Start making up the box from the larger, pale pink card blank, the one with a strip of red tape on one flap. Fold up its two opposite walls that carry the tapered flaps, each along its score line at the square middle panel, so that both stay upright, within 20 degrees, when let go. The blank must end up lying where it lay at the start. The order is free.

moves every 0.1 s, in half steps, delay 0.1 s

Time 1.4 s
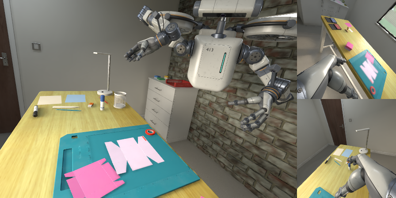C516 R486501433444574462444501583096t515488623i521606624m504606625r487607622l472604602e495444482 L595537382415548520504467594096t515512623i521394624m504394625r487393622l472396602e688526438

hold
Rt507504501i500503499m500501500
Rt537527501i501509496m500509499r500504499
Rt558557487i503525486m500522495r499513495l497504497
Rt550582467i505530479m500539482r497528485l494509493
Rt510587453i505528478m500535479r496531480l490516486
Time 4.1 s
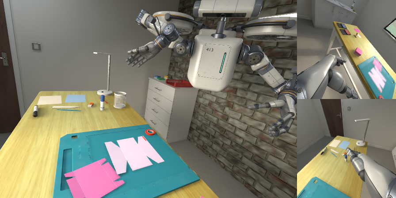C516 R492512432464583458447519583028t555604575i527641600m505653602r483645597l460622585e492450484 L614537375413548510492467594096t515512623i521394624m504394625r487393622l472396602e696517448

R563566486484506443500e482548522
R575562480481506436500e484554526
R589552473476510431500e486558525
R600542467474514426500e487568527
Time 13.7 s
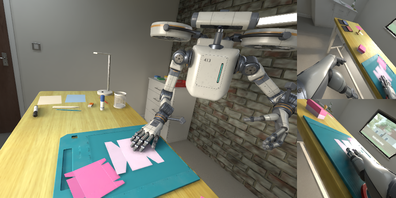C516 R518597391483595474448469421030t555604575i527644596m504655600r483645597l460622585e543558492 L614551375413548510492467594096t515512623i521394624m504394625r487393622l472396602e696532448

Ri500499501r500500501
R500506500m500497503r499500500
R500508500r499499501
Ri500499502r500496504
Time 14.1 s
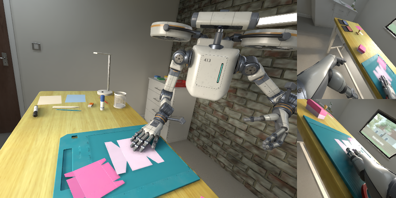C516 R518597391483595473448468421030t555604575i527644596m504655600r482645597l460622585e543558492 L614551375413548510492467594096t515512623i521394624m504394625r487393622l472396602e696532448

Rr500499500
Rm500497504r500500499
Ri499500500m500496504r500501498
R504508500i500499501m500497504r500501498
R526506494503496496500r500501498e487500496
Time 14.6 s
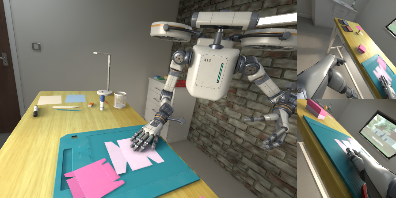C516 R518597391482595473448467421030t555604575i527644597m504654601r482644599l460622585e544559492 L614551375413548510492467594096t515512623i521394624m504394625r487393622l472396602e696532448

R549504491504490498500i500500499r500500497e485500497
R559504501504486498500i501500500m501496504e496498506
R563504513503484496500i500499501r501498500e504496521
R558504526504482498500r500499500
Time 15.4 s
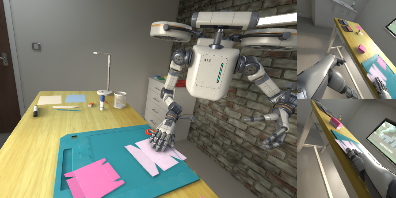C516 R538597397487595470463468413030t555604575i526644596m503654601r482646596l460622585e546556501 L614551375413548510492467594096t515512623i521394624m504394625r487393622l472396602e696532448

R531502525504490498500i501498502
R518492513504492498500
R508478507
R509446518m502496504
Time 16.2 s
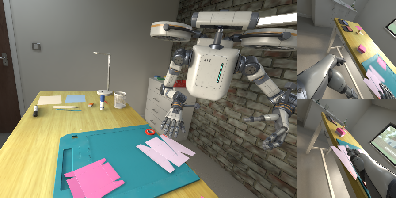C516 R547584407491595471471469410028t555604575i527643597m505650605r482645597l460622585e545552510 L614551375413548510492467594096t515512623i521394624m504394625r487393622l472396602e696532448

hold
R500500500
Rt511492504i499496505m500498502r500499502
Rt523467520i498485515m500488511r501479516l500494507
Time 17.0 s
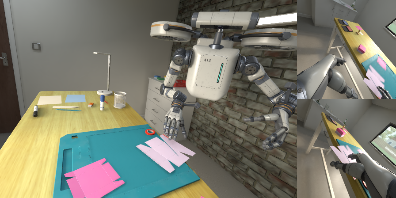C516 R547584407491595471471469409071t563531619i524615620m506621623r488554603l473561599e545552510 L614551375413548510492467594096t515512623i521394624m504394625r487393622l472396602e696532448

Rt466471499m500491501r501495479l506490474
Rt488489497r500499493l504499490
Rt493495498r500500495l502500495
Re481500498
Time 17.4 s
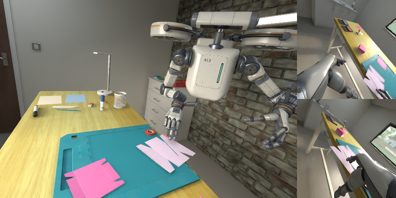C516 R547584407491595471471469409096t517489624i524606624m506607625r490540569l478538562e545552510 L614551375413548510492467594096t515512623i521394624m504394625r487393622l472396602e696532448

Re465498493
R499500498498502501500t500506501i500497501m500496500e465498493
R505502493490508498500t500517501i500488501m500488500e501500502
R512506487478514496500t500516501m500488500e543500514
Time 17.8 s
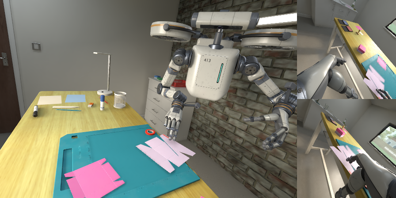C516 R547584407490595470470468410096t515492624i524604625m506604625r490540566l479539560e539552509 L614551375413548510492467594096t515512623i521394624m504394625r487393622l472396602e696532448

R517508485470518495500t500513500i500489500m500488500e562500516
R514508484469518496500t500514500i500490499m500488500e556500509
R513506482470516498500t500515500i500489500m500488500e551500503
R511506481469514500500t500514500i500488500m500488500e544502498
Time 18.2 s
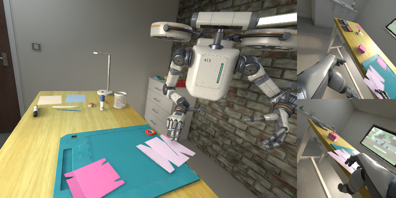C516 R550585403488587451457451424061t515511624i524587625m506588625r490540566l479539560e550552512 L614551375413548510492467594096t515512623i521394624m504394625r487393622l472396602e696532448

R511506481468514503500t500504500i500487500m500488500e526506489
R509506482467512506500t500502500i500489500m500489500e498510479
R504504482466510508500t500501500i500495500m500495500e473516469
R500504482465510511500t500502500i500497500m500497500e461520459
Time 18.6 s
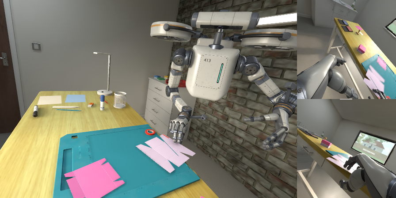C516 R552586398480572434452434442038t515520624i524573625m506573625r490540566l479539560e555553509 L614551375413548510492467594096t515512623i521394624m504394625r487393622l472396602e696532448

R496502484467508515500t500501500
R495500485469504518500t500506499i500495499m500496499r500500498l500500498
R491500487473502523500t500501500i500499500m500499500r499500500l500500499
R487498488475500526500i500501500l500500501
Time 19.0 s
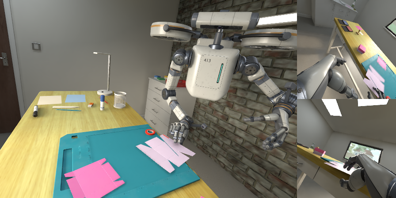C516 R550585394467548419462415465030t515524624i524569625m506570625r490540565l479539559e548558498 L614551375413548510492467594096t515512623i521394624m504394625r487393622l472396602e696532448

R485492488479498524500r500500501l500500501
R481486485483500520500
R486488487490500512500
hold
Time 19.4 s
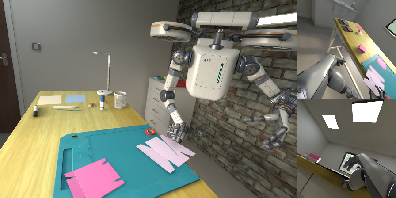C516 R547583391462532413474406476033t515522624i524571625m506571625r490540566l478539560e545559493 L614551375413548510492467594096t515512623i521394624m504394625r487393622l472396602e696532448

hold
Rt500504500i500497500m500497500
Rt500505500i500496500m500495500
Rt500505500i500496500
Rt500504500i500496500m500495500
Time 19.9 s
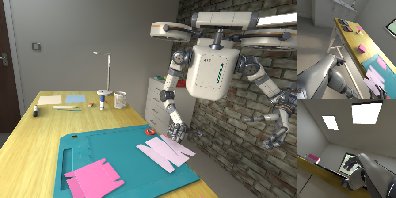C516 R547583390462532413475406477028t515525624i524569625m506568625r490540566l478539560e545559492 L614551375413548510492467594096t515512623i521394624m504394625r487393622l472396602e696532448

Rt500504500i500496500m500495500
Rt500504500i500496500m500495500
Rt500504500i500495500m500495500
Rt500504500i500495500m500495500
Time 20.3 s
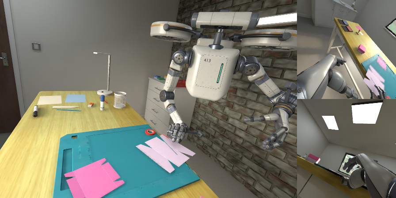C516 R547583390462532413475406476018t515530624i524564625m506562625r490540566l478539560e545559492 L614551375413548510492467594096t515512623i521394624m504394625r487393622l472396602e696532448

Rt500504500i500495500m500495500
Rt500504500i500495500m500495500
Rt500504500i500495500m500495500
Rt499504500i500495500m500495500
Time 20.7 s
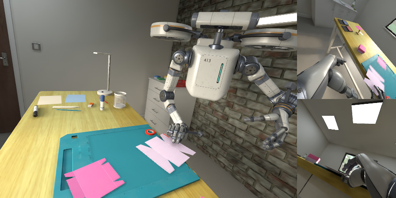C516 R547583390462532413475406476007t516535624i524558625m506556625r490540566l478539560e545559492 L614551375413548510492467594096t515512623i521394624m504394625r487393622l472396602e696532448

Rt499505500i500495500m500496500
Rt500505500i500495500
Rt500502499i500499499
Rt501508497i499497498m500495497r500501498l501500499
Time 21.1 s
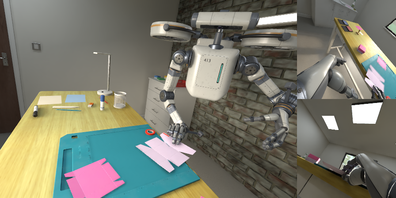C516 R547583390462532413475406476000t515538625i524552626m506552626r490540566l478539560e545559492 L614551375413548510492467594096t515512623i521394624m504394625r487393622l472396602e696532448

Rt502514494i498495497m499492495r500500497l501500497
Rt502516493i498494497m499491495r500500497
Ri498493497r500500497l501500497
Rr500500497l501500497
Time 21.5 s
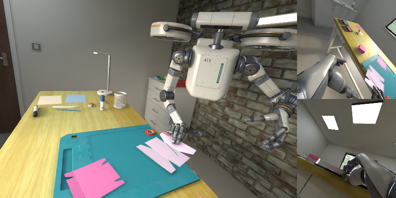C516 R547583390462532413475406477000t515540624i523551625m506551625r490540563l479539557e545559492 L614551375413548510492467594096t515512623i521394624m504394625r487393622l472396602e696532448

Rt502515495i499494498r500500497
Rr500500497l500500498
Rr500500497l500500498
R498500501
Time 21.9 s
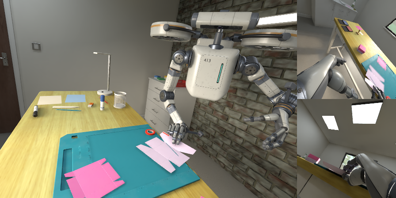C516 R547582390462532413475406477000t515540624i524551625m506551625r490540560l479539554e545559492 L614551375413548510492467594096t515512623i521394624m504394625r487393622l472396602e696532448

R496484497509504491500
R495464491519506479500m500491495r500501499l500501499
R495450489522508473500e517492534
R495450489524508472500e511494521
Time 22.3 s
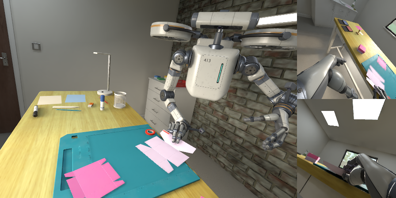C516 R546578389463543418465412469000t515541624i524551625m507551625r491540558l479540552e547558497 L614551375413548510492467594096t515512623i521394624m504394625r487393622l472396602e696532448

R493452490524508472500t501515494r499501499l500501499e504498507
R493452490522508473500e499502494
R493454490522508473500e494506479
R493458490521508471500r500501499l500501499e486508464
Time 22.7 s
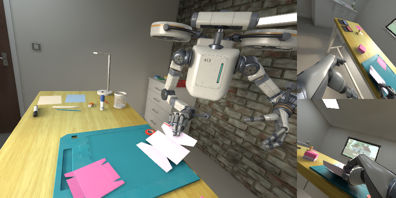C516 R544569388469562428448425459000t515541624i524551625m507551625r490541557l478541551e547558497 L614551375413548510492467594096t515512623i521394624m504394625r487393622l472396602e696532448

R490462489521508471500e480508452
R488466490521508471500e475506443
R489470492522506469500e472504436
R489474492522506469500e480502434
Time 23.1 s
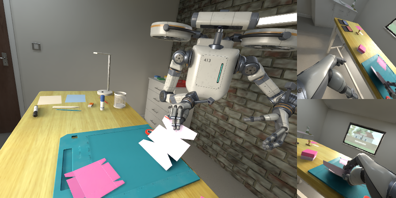C516 R543561386481578440431446452000t515541624i524551625m507551625r490542556l478542551e543559488 L614551375413548510492467594096t515512623i521394624m504394625r487393622l472396602e696532448

R488476490520506469500e491500433
R488476490520508469500e503498431
R488468490520510469500e516496425
R489458492519512470500
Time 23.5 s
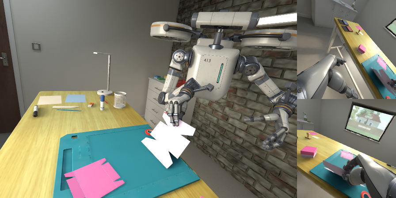C516 R541556385498589454419472449000t515541624i524551625m507551625r490542556l478542551e541559473 L614551375413548510492467594096t515512623i521394624m504394625r487393622l472396602e696532448

R499450498513510478500
R508444503508510485500
R511452504504508494500
R509466504e527488464
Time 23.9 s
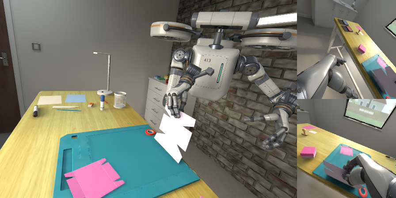C516 R541546385511592463412492453000t516541624i524551625m507551625r490542556l478542551e546556456 L614551375413548510492467594096t515512623i521394624m504394625r487393622l472396602e696532448

R504484503500502500500e526496485
R501494502e511498495
Re502498499
hold
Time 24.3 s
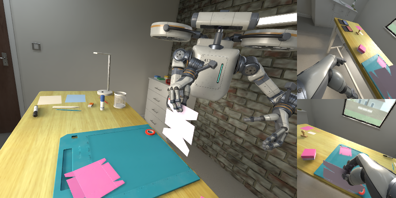C516 R543541386511592463411493455000t516541624i524551625m507551625r490542556l478542551e550555451 L614551375413548510492467594096t515512623i521394624m504394625r487393622l472396602e696532448

R501502497
R512504487500500504500e492498497
R526506476498502510500e484494490
R534508469496502513500e482492487
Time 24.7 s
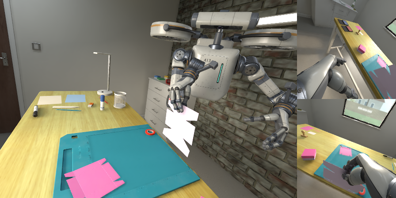C516 R544541384510592463411492455000t516541624i524551625m507551625r490542556l478542551e549555451 L614551375413548510492467594096t515512623i521394624m504394625r487393622l472396602e696532448

R534510469496502513500e491494487
R523516479498500510500
R509524491
R500528500499500498500
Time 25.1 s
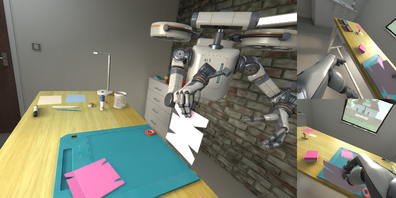C516 R550544378501592461412482456000t516541624i524551625m507551625r490542556l478542551e547553449 L614551375413548510492467594096t515512623i521394624m504394625r487393622l472396602e696532448

R497526499500500496500e486506516
R489526496504500491500e484502508
R482526491507500487500e491500505
R486518494505500488500
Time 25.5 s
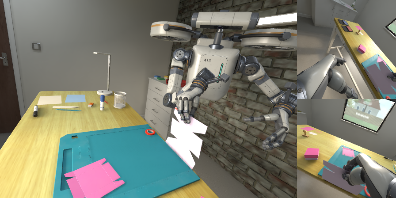C516 R549549378504592462411485456000t516541624i524551625m507551625r490542556l478542551e545555452 L614551375413548510492467594096t515512623i521394624m504394625r487393622l472396602e696532448

R495506498
hold
Ri498495498m498491495r500501500
hold
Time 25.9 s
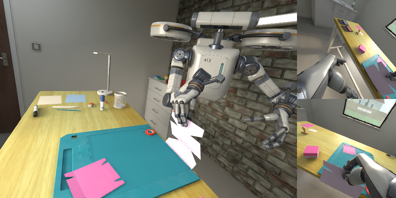C516 R547552377508593464411491456000t516541624i524551625m507551625r490542556l478542551e545555453 L614551375413548510492467594096t515512623i521394624m504394625r487393622l472396602e696532448

R495510498504500491500
R488522495511500481500
R486532494512500476500
R485534492511500474500
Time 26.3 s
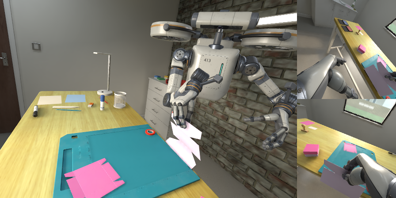C516 R547554377515594468411499455000t515541624i523552625m506551625r490543556l478542551e545555452 L614551375413548510492467594096t515512623i521394624m504394625r487393622l472396602e696532448

R483538493511502477500e489500501
R483538493510502479500e475498504
R487532496506500486500e473498505
R492522497504500491500e479498504
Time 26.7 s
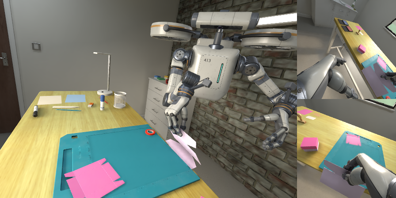C516 R544562375531592476412519456000t515541624i523552625m506551625r490543556l478542551e543555453 L614551375413548510492467594096t515512623i521394624m504394625r487393622l472396602e696532448

R496512497e487498502
R499502498
R506486504500500500500e490496494
R513468507e481490485
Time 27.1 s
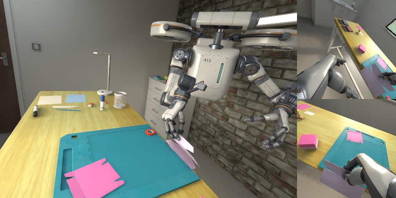C516 R543565375535591478413523457000t515541624i523552625m506551625r490543556l478542551e540554453 L614551375413548510492467594096t515512623i521394624m504394625r487393622l472396602e696532448

R514456506e477484478
R514454506e474480475
R511458504498500501500e453472474
R512456496496498502500e406444469
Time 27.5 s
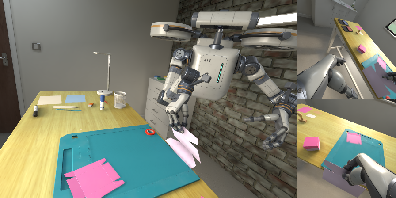C516 R546557376535591477413523457000t515541624i523552625m506551625r490543556l478542551e536551449 L614551375413548510492467594096t515512623i521394624m504394625r487393622l472396602e696532448

R504466500498500501500e375414471
R496486506502502499500e418438488
R496498505e472478498
hold
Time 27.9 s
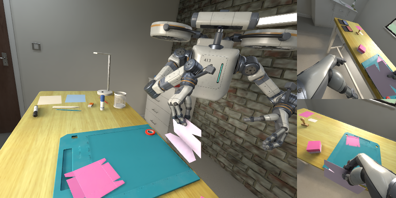C516 R547551377534591476412521457000t515541624i523552625m506551625r490543556l478542551e516538444 L614551375413548510492467594096t515512623i521394624m504394625r487393622l472396602e696532448

hold
R492500497494498514500
R487500496487496527500
R482500496484496531500
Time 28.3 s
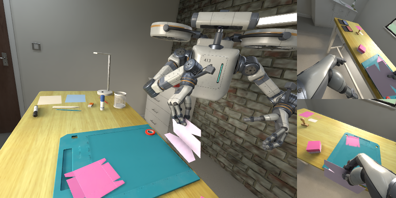C516 R545551376528592474412514455000t515541624i523552625m506551625r490543556l478542551e514537445 L614551375413548510492467594096t515512623i521394624m504394625r487393622l472396602e696532448

R480500497483496533500
R479502497483496533500
R477502498484496531500
R473504500484498531500t500514494
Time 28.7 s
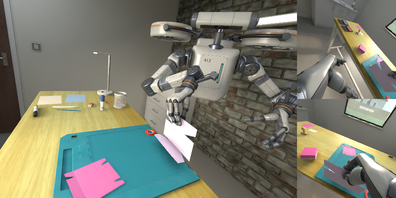C516 R541551375509593464413490453000t515541624i523552625m506551625r490543556l478542551e512536447 L614551375413548510492467594096t515512623i521394624m504394625r487393622l472396602e696532448

R471508501483498533500
R470512502485500532500
R466516504485500532500e482494522
R464524505485500532500e481496525
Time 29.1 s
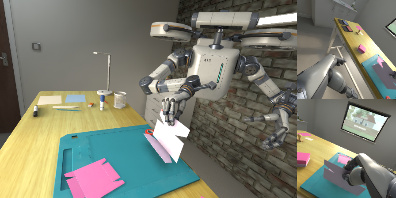C516 R534552375487587453419463454000t515541624i523552625m506550625r490543556l478542551e508536451 L614551375413548510492467594096t515512623i521394624m504394625r487393622l472396602e696532448

R468532507486500530500e489502526
R492542515e501512520
R515546521501500497500
R520544517507500483500
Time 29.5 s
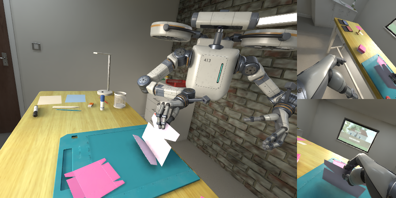C516 R528559377471578445428444459000t515541624i523552625m506550625r490543556l478542551e506536456 L614551375413548510492467594096t515512623i521394624m504394625r487393622l472396602e696532448

R509538509513500473500
R496528500516500469500
R488516495515500468500
R486512494515500468500
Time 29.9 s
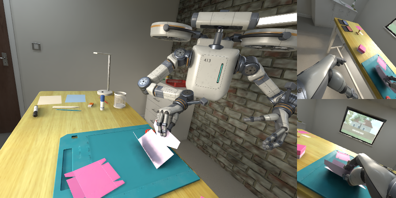C516 R530567379485586452420461455000t515541624i523552625m506550625r490543556l478542551e506538459 L614551375413548510492467594096t515512623i521394624m504394625r487393622l472396602e696532448

R484512495517500467500
R483516493517500467500
R482518491515500468500
R479518490515502468500e484480504
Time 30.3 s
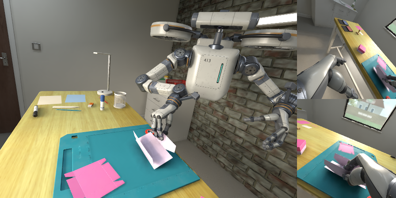C516 R528571378508593463413488452000t515541624i523552625m506550625r490543556l478542551e503535461 L614551375413548510492467594096t515512623i521394624m504394625r487393622l472396602e696532448

R479518490515500468500
R482518491515500468500
R483516493515500468500
R483514493515500468500
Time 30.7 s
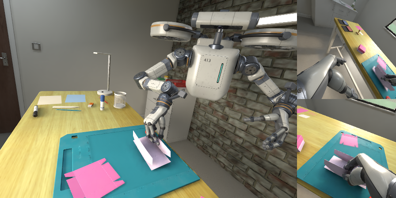C516 R525575376530592474414515452000t515541624i523552625m506550625r490543556l478542551e500531462 L614551375413548510492467594096t515512623i521394624m504394625r487393622l472396602e696532448

R486512494515500468500
R488510495512500471500
R491506496511500477500
hold
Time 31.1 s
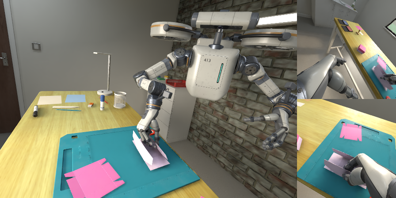C516 R522578375551584484420540455000t515541624i523552625m506550625r490543556l478542551e499530461 L614551375413548510492467594096t515512623i521394624m504394625r487393622l472396602e696532448

R499500498503500496500
hold
hold
R498496501493500513500
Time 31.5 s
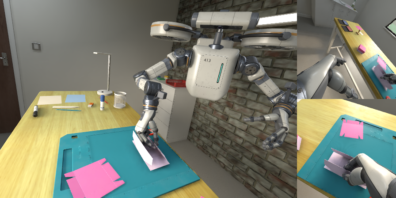C516 R522578375556582487423546456000t515541623i523552625m506550625r490543556l478542551e499530460 L614551375413548510492467594096t515512623i521394624m504394625r487393622l472396602e696532448

R496492500488500524500
R493492499486500530500
R489494501486500530500
R485496501485498528500
